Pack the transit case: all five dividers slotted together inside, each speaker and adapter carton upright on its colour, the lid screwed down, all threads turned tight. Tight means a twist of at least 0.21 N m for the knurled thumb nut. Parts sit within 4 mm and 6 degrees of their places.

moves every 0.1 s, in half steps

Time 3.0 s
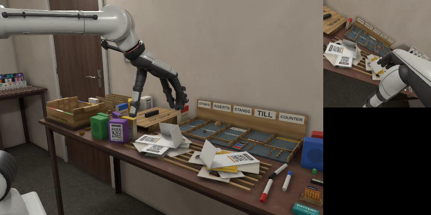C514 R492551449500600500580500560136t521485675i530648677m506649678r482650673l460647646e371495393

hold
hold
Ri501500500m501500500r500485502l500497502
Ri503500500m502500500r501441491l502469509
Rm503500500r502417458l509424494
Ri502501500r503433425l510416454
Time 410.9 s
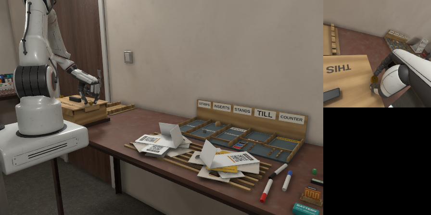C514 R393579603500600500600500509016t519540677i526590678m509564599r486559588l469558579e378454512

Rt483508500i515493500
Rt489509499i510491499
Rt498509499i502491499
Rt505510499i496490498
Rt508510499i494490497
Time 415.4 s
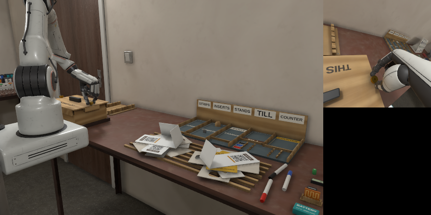C514 R393579603500600500600500509000t505552677i538579679m509564599r486559588l469558579e378454512

Rt508504499
Rt510504499i495494497
Rt510504498i493494496
Rt511504498i492494496
Rt512506498i493493497
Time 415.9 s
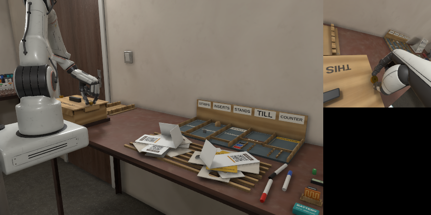C514 R393579603500600500600500509006t511547677i531584678m509564599r486559588l469558579e378454512

Rt512507497i494492497
Rt511509497i495491497
R500498498t509510497
Rt504499500i498502500
Rt502496500i499505500
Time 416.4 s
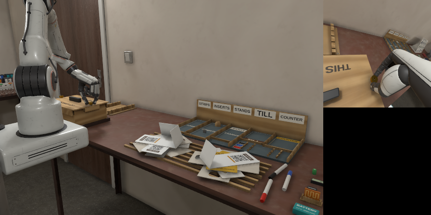C514 R393579602500600500600500509011t521543677i522587678m509564599r486559588l469558579e378454512

Rt500496500i501504500
Rt494498500i506502500
Rt487503500i513498500
Rt483508500i515493500
Rt487510500i511491500
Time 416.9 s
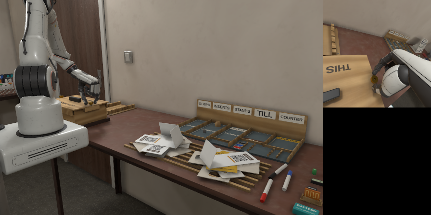C514 R393579603500600500600500509012t508543677i536588678m509564599r486559588l469558579e378454512

Rt496509499i504492499
Rt504509499i497491498
Rt508510499i494490497
Rt509505500i495492498
Ri496492498
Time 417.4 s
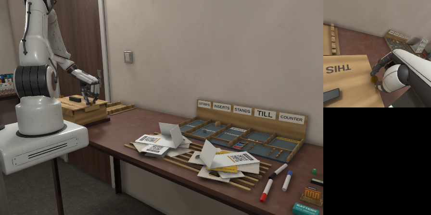C514 R393579603500600500600500509000t505552676i538581678m509564599r486559588l469558579e378454512

Rt510504499i495493497
Rt510504499i493493497
Rt511504499i492493497
Rt512505498i492493497
Rt512507498i493492497
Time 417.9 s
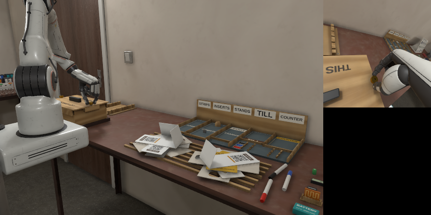C514 R393579603500600500600500509007t512546677i530585679m509564599r486559588l469558579e378454512

Rt511508497i494491496
Rt509509497
Rt504499500i498500500
Rt501496500i499503500
Rt501495500i500504500
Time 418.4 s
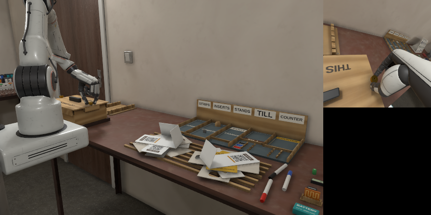C514 R393579602500600500600500509012t521542677i522588679m509564599r486559588l469558579e378454512

Rt497497500i504503500
Rt489501500i510500500
Rt484506500i515495500
Rt485509500i514492500
Rt492509499i507492499
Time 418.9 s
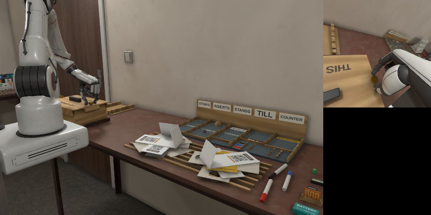C514 R393579603500600500600500509009t505545677i538586679m509564599r486559588l469558579e378454512

Rt501509499i499491498
Rt507510499i495490498
Rt508509499i494490498
Rt508504500i496493498
Rt509504500i496494498
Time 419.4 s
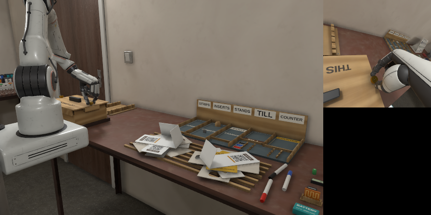C514 R393579603500600500600500509000t506552676i537580679m509564599r486559588l469558579e378454512

Rt510503499i495494497
Rt511504499i493494497
Rt511504498i492494497
Rt512506498i492493497
Rt512507498i494492497
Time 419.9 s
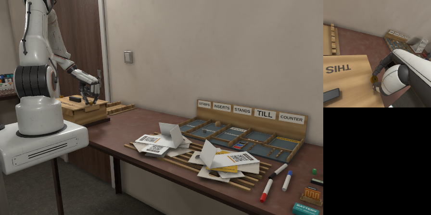C514 R393579603500600500600500509008t513545677i528585679m509564599r486559588l469558579e378454512

Rt511509498i495491497
Rt509510497
Rt503498499i498502499
Rt502495499i500505499
Rt499496500i502504500
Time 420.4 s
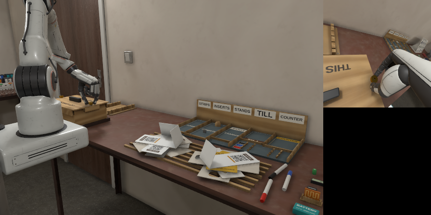C514 R393579602500600500600500509014t521541676i522588678m510564599r486559588l469558579e378454512

Rt493499500i508502500
Rt485504500i513497500
Rt483508500i515493500
Rt489509500i510491500
Rt498509500i503491500
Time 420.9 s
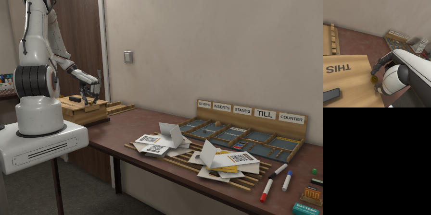C514 R393579603500600500600500509006t503546677i540584678m509564599r486559588l469558579e378454512

Rt505510499i496490498
Rt508510499i494490497
Rt509505500i495492498
Ri495493498
Rt509504499i494493497
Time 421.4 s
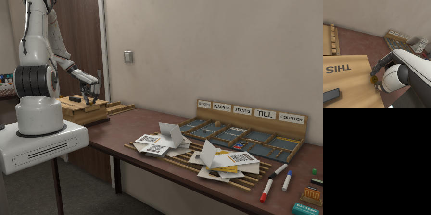C514 R393579603500600500600500509000t506551677i537581679m509564599r486559588l469558579e378454512

Rt510504499i493493497
Rt512505498i493493496
Rt512506498i493492496
Rt512507497i493492496
Rt510508497i494491497
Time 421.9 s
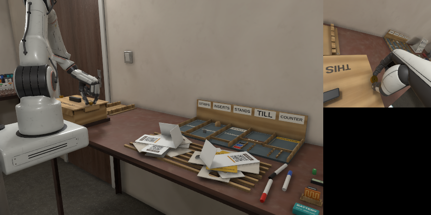C514 R393579602500600500600500509008t516545677i527586678m509564599r486559588l469558579e378454512

Rt509509497
Rt503498500i498501500
Rt501496500i499504500
Rt500495500i500504500
Rt495497500i505502500
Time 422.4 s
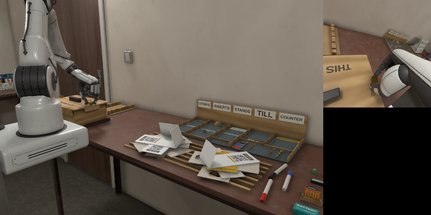C514 R393579603500600500600500509015t521541677i522590678m510564599r486559588l469558579e378454512

Rt488502500i512499500
Rt484507500i516494500
Rt486509500i513492500
Rt494509500i505492499
Rt503509499i498491498
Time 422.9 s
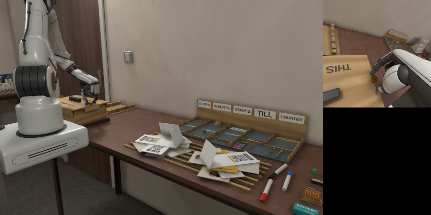C514 R393579603500600500600500509003t502548677i541582678m509564599r486559588l469558579e378454512

Rt508510499i494490498
Rt509506500
Rt508504500
Rt508504499i495494497
Rt509504499i494494497
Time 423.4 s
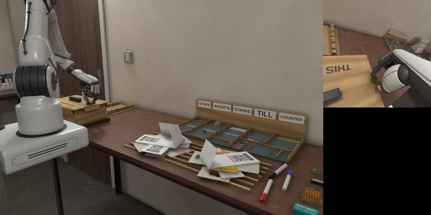C514 R393579603500600500600500509000t507551677i537581679m509564599r486559588l469558579e378454512

Rt511504499i493494497
Rt512505498i493494497
Rt512506498i493493497
Rt512508497i494492497
Rt510509497i495491497
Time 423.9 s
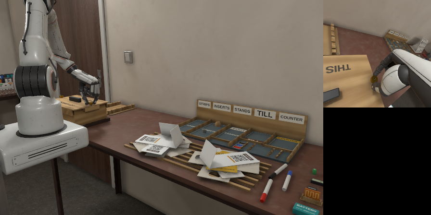C514 R393579602500600500600500509009t517544677i526586679m509564599r486559588l469558579e378454512

Rt505500500i496500500
Rt503498500i499503500
Rt502496500i500505500
Rt498497499i503503499
Rt491500500i509500500
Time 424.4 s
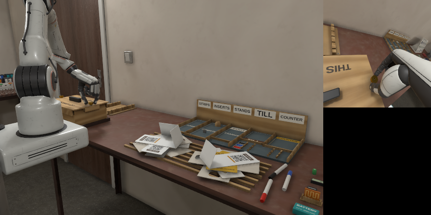C514 R393579603500600500600500509016t521540677i523590678m509564599r486559588l469558579e378454512

Rt484505500i514496500
Rt484509500i515492500
Rt491509499i509492499
Rt500509500i501491499
Rt506510499i495490498
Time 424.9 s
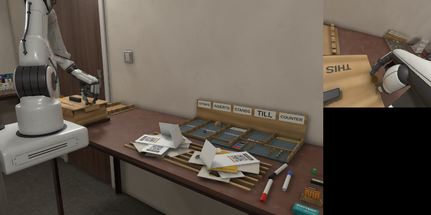C514 R393579603500600500600500509001t503550676i541581678m509564599r486559588l469558579e378454512

Rt508509499i494490497
Rt509505500i495492498
Rt509504500i495493498
Rt510504499i494493497
Rt511504499i493494497
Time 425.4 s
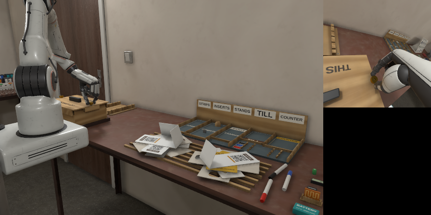C514 R393579603500600500600500509002t507550677i536582679m509564599r486559588l469558579e378454512

Rt512505498i493493496
Rt512506498i492493497
Rt512507498i493491497
Rt510509497i494491497
Rt508510497
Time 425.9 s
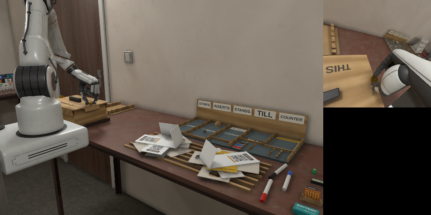C514 R393579602500600500600500509009t519544677i524586679m509564599r486559588l469558579e378454512

Rt502498499i498501499
Rt501495500i500504500
Rt499495500i501504500
Rt494498500i507502500
Rt487503500i513498500
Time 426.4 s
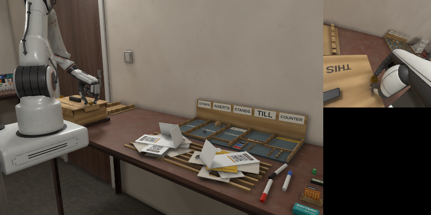C514 R393579603500600500600500509016t519539677i525590678m509564599r486559588l469558579e378454512

Rt483508500i515493500
Rt487509500i511491500
Rt496509499i504492499
Rt504509499i497491498
Rt508510499i494490497
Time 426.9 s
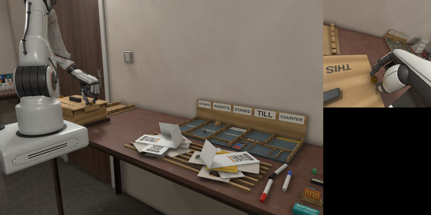C514 R393579603500600500600500509000t504552676i539580678m509564599r486559588l469558579e378454512

Rt508505500i495492498
Rt508504500i496493498
R500500496t509504500i495494498
Rt510504499i494494497
Rt511504498i493494497
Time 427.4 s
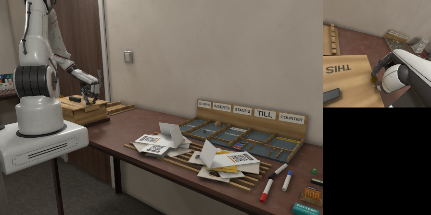C514 R393579603500600500600500509002t508550677i535582679m509564599r486559588l469558579e378454512

Rt512505498i492494497
Rt513506498i493493497
Rt512508498i494492497
Ri496491497
Rt504499500i497501500
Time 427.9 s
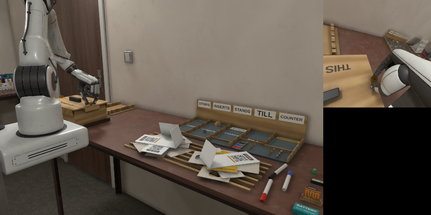C514 R393579602500600500600500509010t519544677i523586678m509564599r486559588l469558579e378454512

Rt502497500i499503500
Rt501496500i500504500
Rt497497499i504503499
Rt489501500i510500500
Rt484506500i515495500
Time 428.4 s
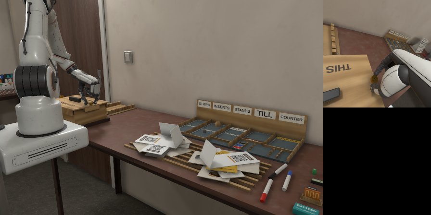C514 R393579602500600500600500509016t516540677i527590678m509564599r486559588l469558579e378454512

Rt485509500i514492500
Rt493509499i507492499
Rt501509499i499491499
Rt508510499i495490498
Rt508509499i494489497
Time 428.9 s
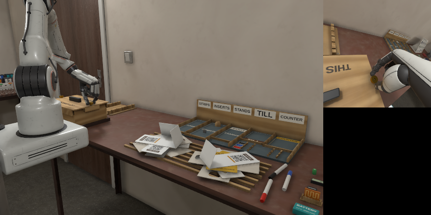C514 R393579603500600500600500509000t505552676i539581678m509564599r486559588l469558579e378454512

Rt508505500i495492498
Rt509504500i495493498
Rt510504499i494493497
Rt511504498i493493496
Rt513504498i493493496
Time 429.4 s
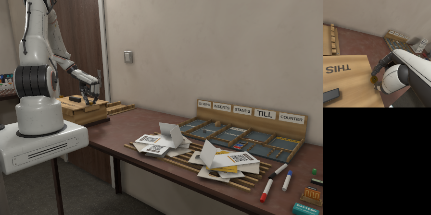C514 R393579603500600500600500509004t509549677i533584679m509564599r486559588l469558579e378454512

Rt513506498i493492497
Rt512507498i494491497
Rt510509498i495491497
hold
Rt502497500i498502500
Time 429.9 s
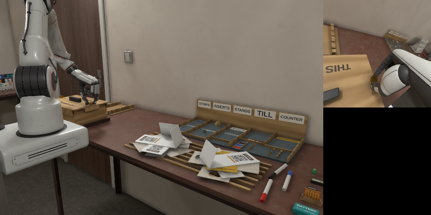C514 R393580602500600500600500509009t521544677i523586678m509564599r486559588l469558579e378454512

Rt501495500i499505500
Rt499495500i502504500
Rt492498500i507501500
Rt485504500i513496500
Rt483508500i515492500
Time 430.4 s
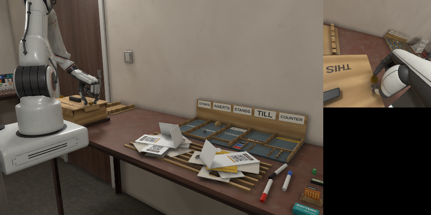C514 R393579602500600500600500509015t513540677i530589679m509564599r486559588l469558579e378454512

Rt489509499i510492499
Rt498509499i502492499
Rt506510499i497491498
Rt509510499i495490497
Rt508505500i495492498
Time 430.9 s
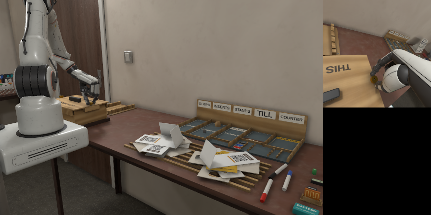C514 R393579603500600500600500509000t506553676i539580678m509564599r486559588l469558579e378454512

Rt508504500i495493498
Rt509503499i495494497
Rt510503499i494494497
Rt511504498i493494497
Rt512505498i493493497
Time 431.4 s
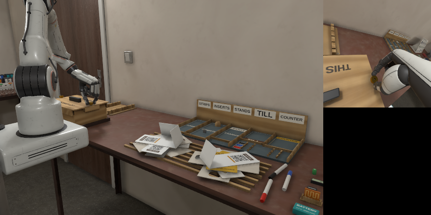C514 R393579602500600500600500509005t511548677i532584679m509564599r486559588l469558579e378454512

Rt512507498i493492497
Rt511508498i494491497
Rt510510497i496491497
Rt504499500i497501500
Rt502496500i499504500
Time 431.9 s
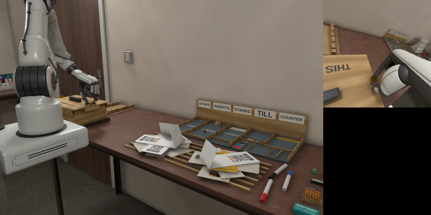C514 R393580602500600500600500509011t520543677i522587678m509564599r486559588l469558579e378454512

Ri500505500
Rt496498500i505503500
Rt488502500i512499500
Rt483506500i515494500
Rt485509499i513491499
